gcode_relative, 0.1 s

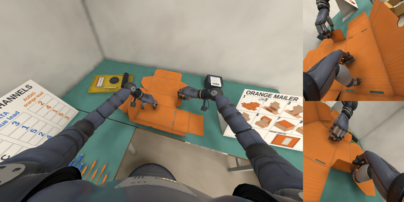R 609 -174 69, 31 24 -92, 35 87 35, 1, tips 16 46 117, 21 60 122, 4 65 123, -12 67 122, -27 69 109. L 539 59 18, 1 1 -100, -13 99 1, 60, tips 15 -9 124, 21 -86 125, 4 -83 125, -12 -84 122, -28 -86 109. Base. Head 5 52. Camera 123 6 631, 62 5 -78, 8 -100 0

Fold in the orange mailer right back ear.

T1 G91 G1 X-0.6 Y4.1 Z0.8 A-1.7 B2.5 C2.8 S0.0
T1 M100 (middle) 0.0 -1.1 -1.1
T1 M100 (ring) 0.0 -2.0 0.0
T1 M100 (little) 0.0 -2.0 0.0
T2 G91 G1 X0.0 Y0.0 Z0.0 A0.0 B0.0 C0.0 S63.5
T2 M100 (index) -0.4 1.0 0.9
